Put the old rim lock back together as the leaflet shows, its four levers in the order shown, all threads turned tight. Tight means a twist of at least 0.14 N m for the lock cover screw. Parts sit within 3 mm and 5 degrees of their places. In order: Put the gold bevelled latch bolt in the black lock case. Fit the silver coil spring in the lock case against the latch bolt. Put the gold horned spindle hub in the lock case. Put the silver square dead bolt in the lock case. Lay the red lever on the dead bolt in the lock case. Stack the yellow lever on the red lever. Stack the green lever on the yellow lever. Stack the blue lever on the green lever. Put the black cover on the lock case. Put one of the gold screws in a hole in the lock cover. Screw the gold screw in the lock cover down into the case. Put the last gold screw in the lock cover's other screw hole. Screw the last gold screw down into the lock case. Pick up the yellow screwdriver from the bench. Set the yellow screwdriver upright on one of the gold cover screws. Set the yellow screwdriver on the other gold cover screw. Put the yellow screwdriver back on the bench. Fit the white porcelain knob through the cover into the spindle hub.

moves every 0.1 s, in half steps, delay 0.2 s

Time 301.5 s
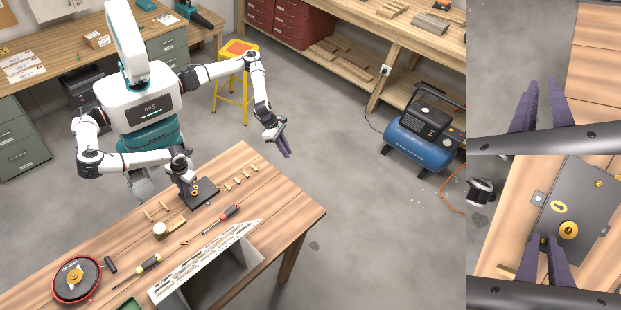C550 R448798443500600500594500467013e382711414 L566782486550582471450500413018e523718579

R499500502500382500500e500504500
R500502500500382500500
R500500500500380500500
R500500500500380500500
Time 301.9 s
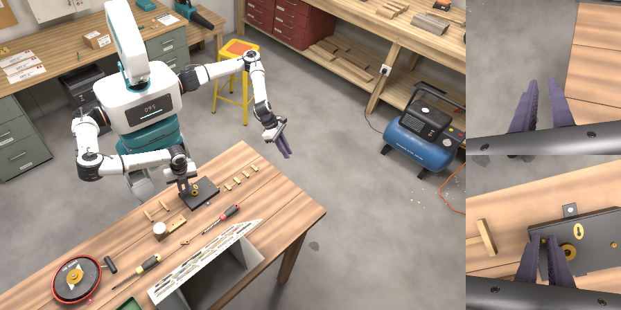C550 R448798444500600500585500553013e381713414 L566783486550582471450500413018e523718579

R500500500500380500500
R500500500499382502500
R500500500500390500487e500500500
R500500500500430500500
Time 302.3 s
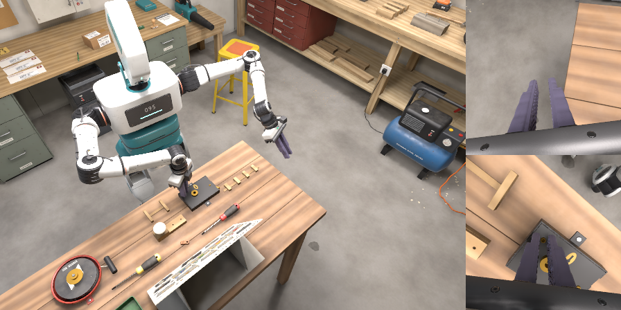C550 R448798444500600500511500599013e381716413 L566782486550582471450500413018e523718579

hold
R500500500500496500500
R501500498500508500500
R501500498500550500500
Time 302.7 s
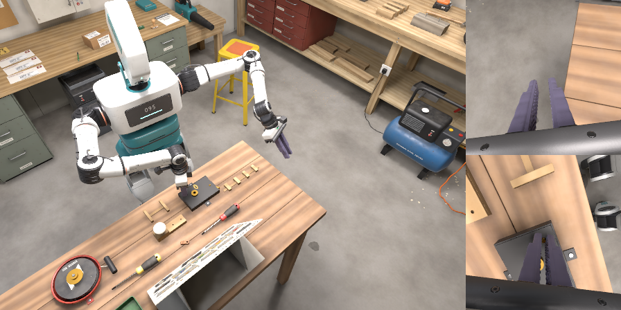C550 R448798444500600500481500598007e381716413 L566783486550582471450500413018e523718579

R501500498500594500500
R501500498500616500500
R500500500500620500500
R500500500500620500500
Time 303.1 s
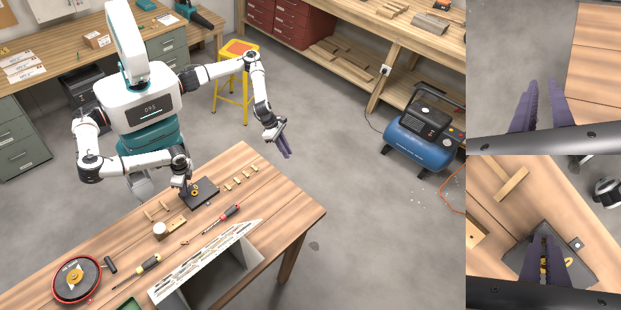C550 R448798444500600500538500593007e381715414 L566783486550582471450500413018e523718579

R500500500500620500500e503482504
R502500501500620500500
R502500501500618500500
R502500501500618500500
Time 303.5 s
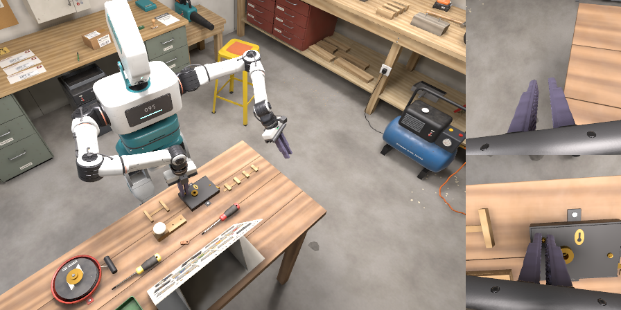C550 R448798443500600500599500517008e381712414 L566782486550582471450500413018e523718579

R502500501500620500500
R502500501500620500500
R502500501498620499500e502480505
R503500499498620499500
